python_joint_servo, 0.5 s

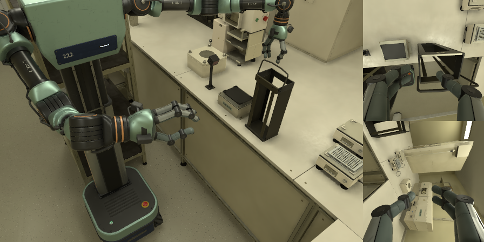R joints 52 -10 68 65 -76 -54, 696 65 561, 29 94 -15, 8 13 99, 33, tips 0 -25 146, 12 24 147, -12 25 146. L joints 19 79 54 -103 97 -41, 383 739 392, 9 -9 -99, 99 -12 10, 51, tips 0 34 145, 12 -33 146, -12 -33 146. Torso joints 938. Camera 1095 -219 1008, -62 41 -67, 55 84 0
right.servo_j([0.904, -0.170, 1.187, 1.129, -1.328, -0.946])
right.gripper.move(0.033)
right.move_thumb(0.000, -0.025, 0.146)
right.move_index(0.012, 0.024, 0.147)
right.move_middle(-0.012, 0.025, 0.146)
left.servo_j([0.327, 1.376, 0.947, -1.794, 1.695, -0.724])
left.gripper.move(0.051)
left.move_thumb(0.000, 0.034, 0.145)
left.move_index(0.012, -0.033, 0.146)
left.move_middle(-0.012, -0.033, 0.146)
torso.move(0.938)

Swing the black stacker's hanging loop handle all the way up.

right.servo_j([0.906, -0.170, 1.183, 1.129, -1.328, -0.947])
right.move_thumb(0.000, -0.026, 0.145)
right.move_index(0.012, 0.025, 0.147)
left.servo_j([0.769, 1.256, 0.989, -2.283, 1.901, -0.764])
left.gripper.move(0.066)
left.move_thumb(0.000, 0.043, 0.145)
left.move_index(0.012, -0.042, 0.146)
left.move_middle(-0.012, -0.042, 0.146)
